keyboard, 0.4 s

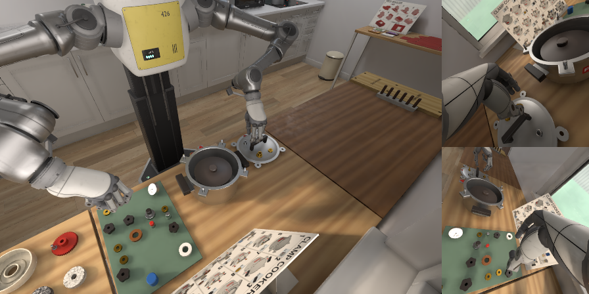R -265 470 262, 0 100 0, 100 0 4, 19, tips 16 26 122, 17 75 123, 7 47 80, -11 43 71. L 138 572 639, -1 100 -1, -32 1 95, 34, tips 14 -26 134, 25 -75 136, 7 -76 135, -11 -44 72. Base. Camera 703, 1 71 71, 100 -2 0

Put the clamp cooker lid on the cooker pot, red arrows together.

L> d40 f19 w41 q14 x1
